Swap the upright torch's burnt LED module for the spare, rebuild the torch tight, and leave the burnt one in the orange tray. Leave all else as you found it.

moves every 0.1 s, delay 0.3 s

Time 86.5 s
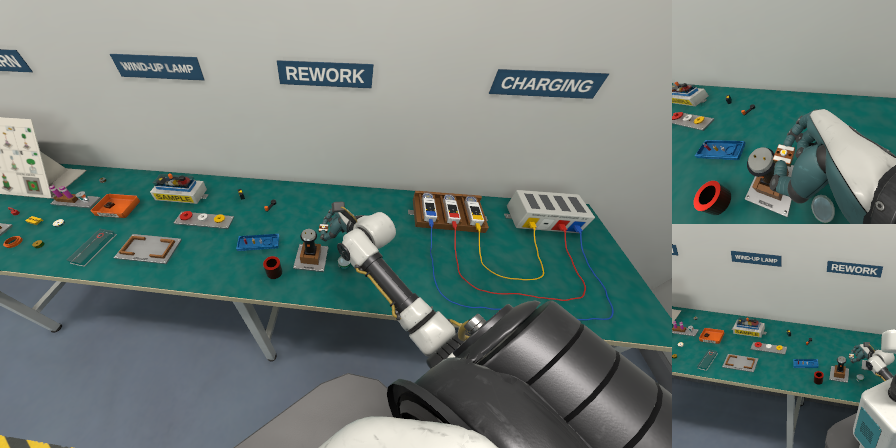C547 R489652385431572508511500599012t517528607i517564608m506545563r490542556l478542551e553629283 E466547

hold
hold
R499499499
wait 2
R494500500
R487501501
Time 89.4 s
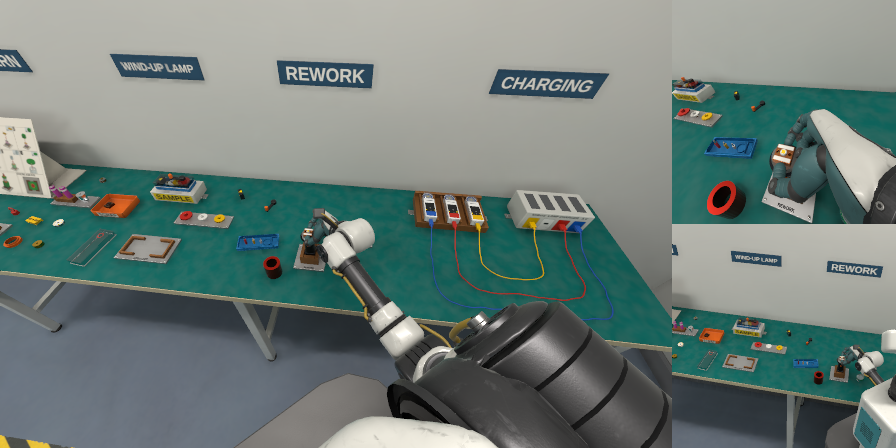C547 R478658386431572507510500599018t518523607i517569608m506543566r490541559l478541554e539631283 E466547

Ri500496500r500500502l500500502
R501496499m500500501r500500502l500500502
R503492499t500501500
R506489498r500501501
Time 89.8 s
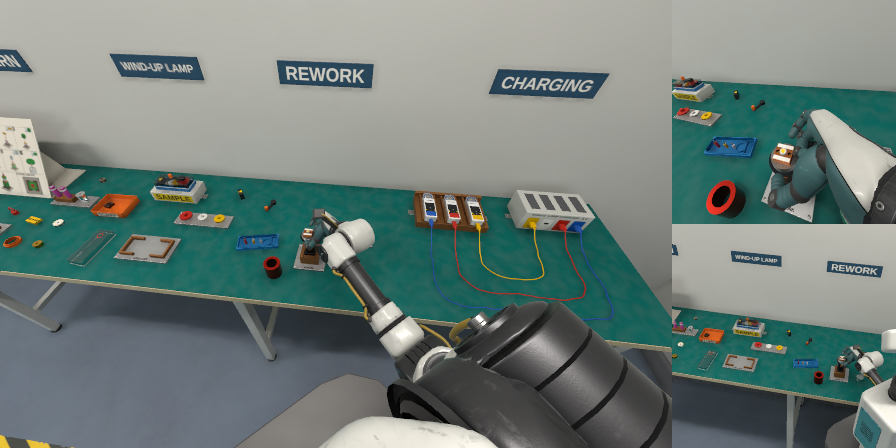C547 R478659386431572507510500599035t515512609i515582609m506543573r490539563l479539557e539631283 E466547

R509486498r500501501
R516489496
R526493494500500501500
R537503491500501502500
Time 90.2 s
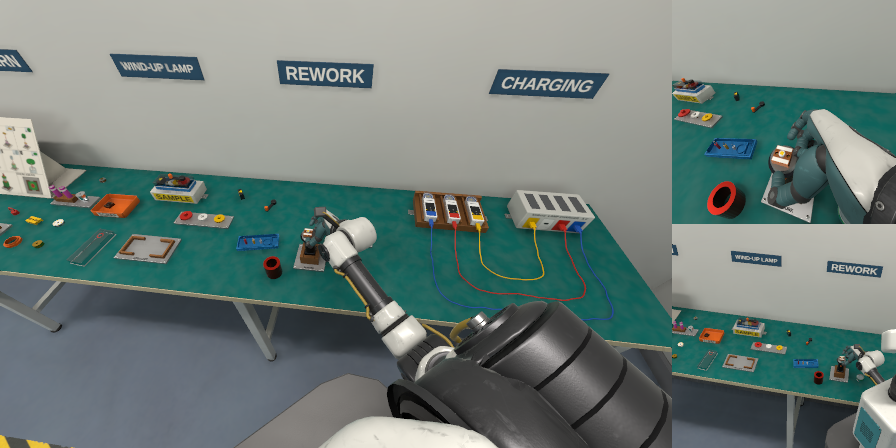C547 R479657386431572507510500599032t516514608i515580609m506543574r490540565l479539559e541631283 E466547

R543513489
R544523487500501502500
R541530487501501502500
R536533488501501502500
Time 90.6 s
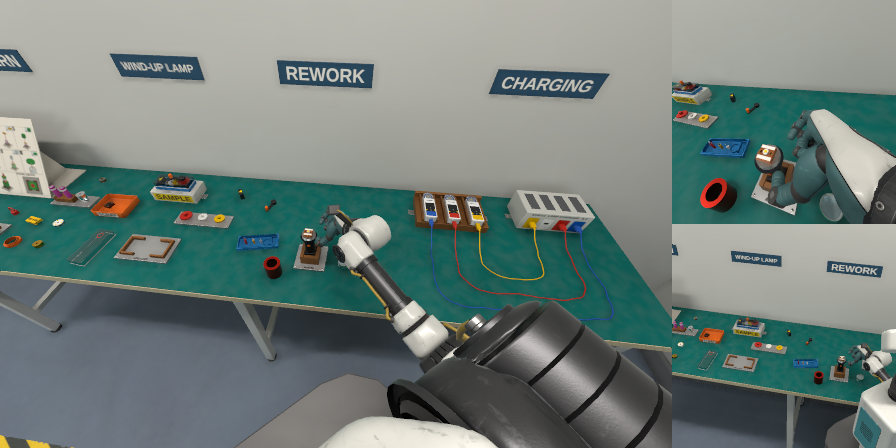C547 R488654384430571507511500599032t516514608i515580609m506543574r490540566l479539559e553629282 E466547

R532533489500501502500
R525526492500501501500
R518518494
R510509497
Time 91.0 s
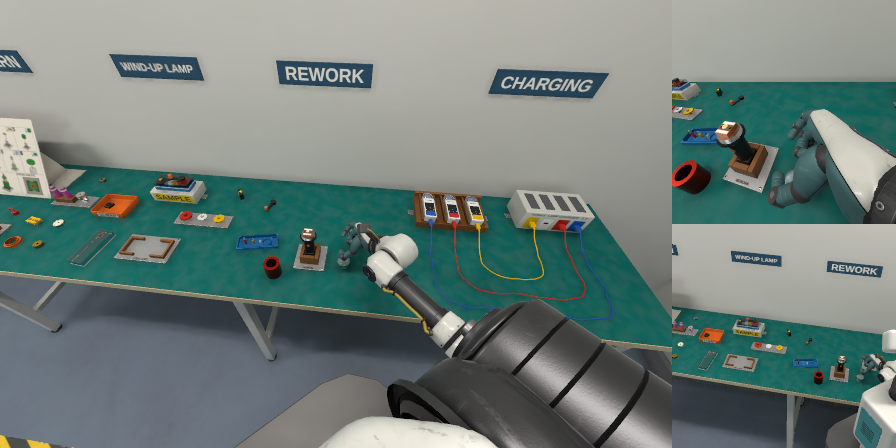C547 R504666379428569509512500599032t516514608i515580609m506543574r490540566l479539559e568625277 E466547

hold
hold
hold
hold
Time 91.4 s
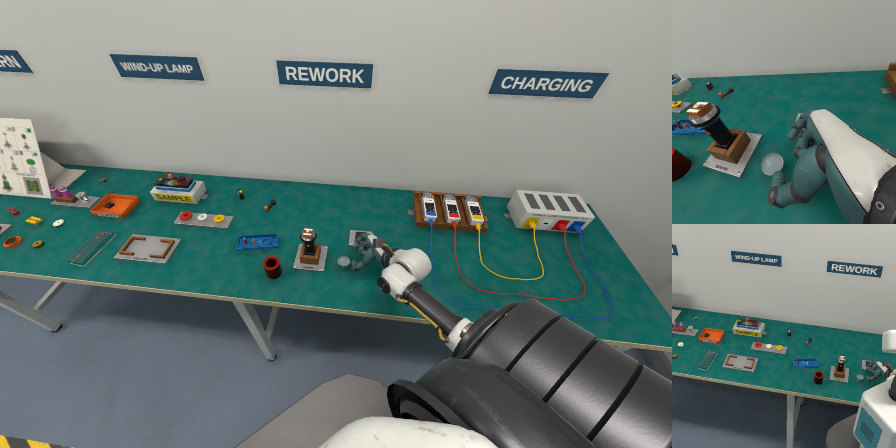C547 R512674377428568509513500599032t516514608i515580609m506543574r490540566l479539559e573623274 E466547

hold
hold
hold
R498499500
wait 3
R499498499t500500501i500501502
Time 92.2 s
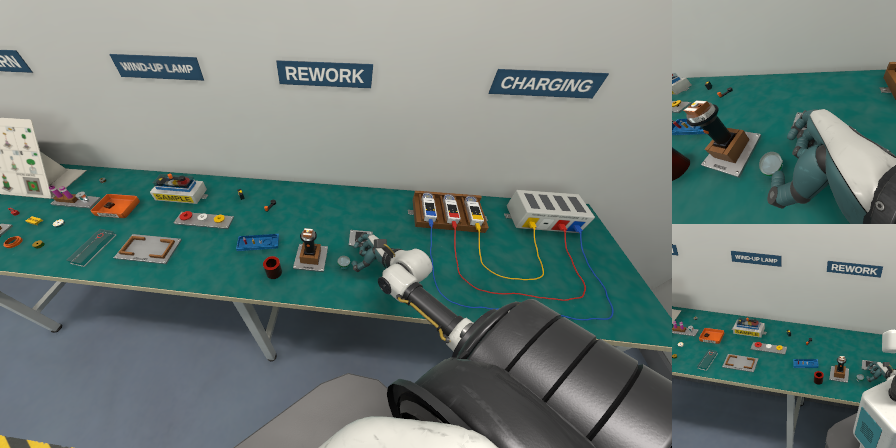C547 R512674377428568509513500599032t516514608i515580609m506543574r490540566l479539559e573623274 E466547

Rt501496507i499506509
Rt503487514i499516515
Rt499479514i500520512
Rt497479507i501514505
Rt499487500i501508499
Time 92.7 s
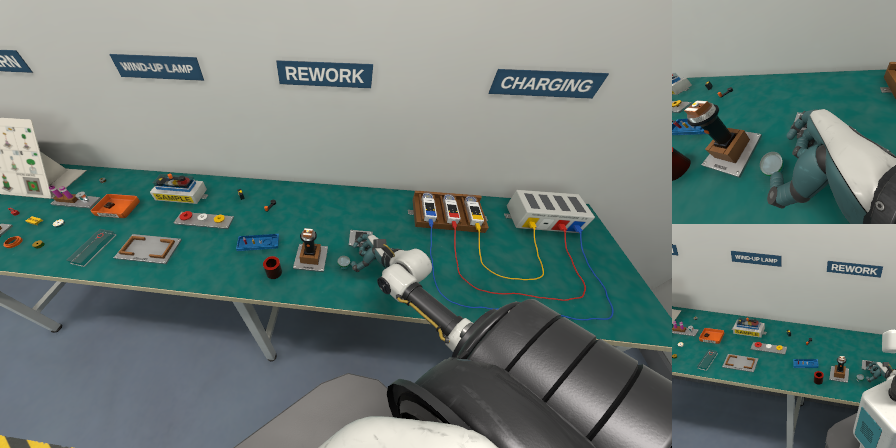C547 R512674377428568509513500599037t516512613i515585616m506543574r490540566l479539559e573623274 E466547

Rt500495499
hold
hold
R499500500t500511501i500489500
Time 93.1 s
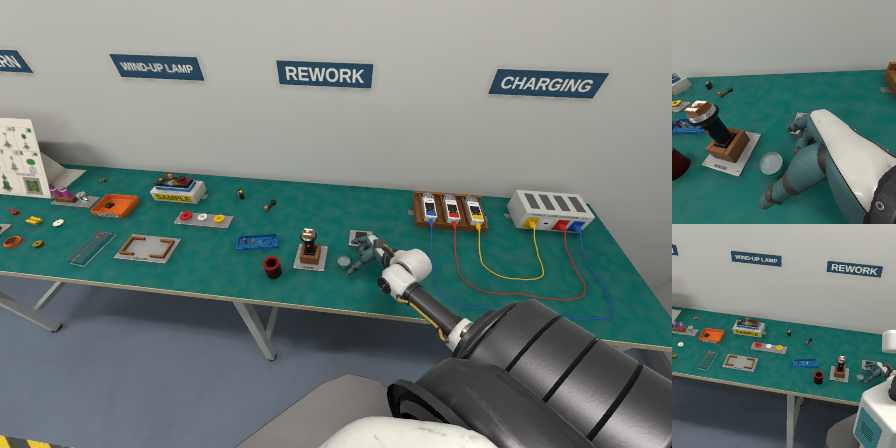C547 R512674377428568509513500599069t515489623i515603625m506543574r490540566l479539559e573623274 E466547

R498501500t500513501
R496503500t500513501i500489500
R495505500i500489500
R494508500i500495500
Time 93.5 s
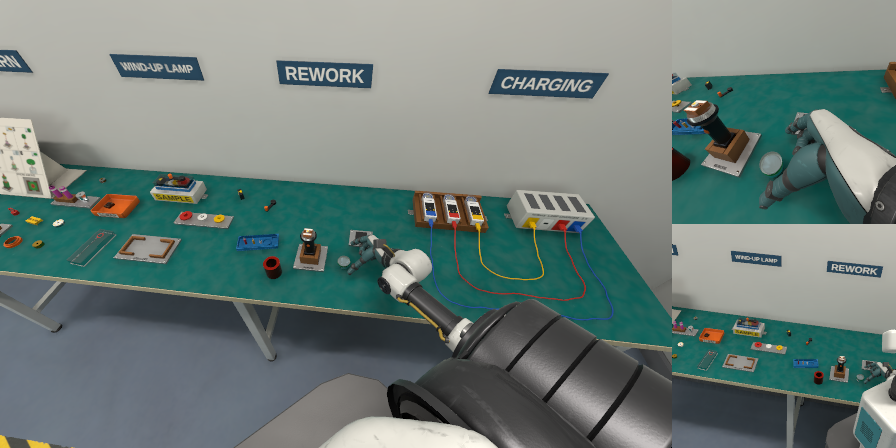C547 R512674377428569509513500599061t515493624i515595626m506543574r490540566l479539559e573623274 E466547

R493509500t499503498i500496500
R493509500t500508499i500496500
R494507500t500501500i500498500
R496506500t500505500i500492499m500500499r500500499l500500499
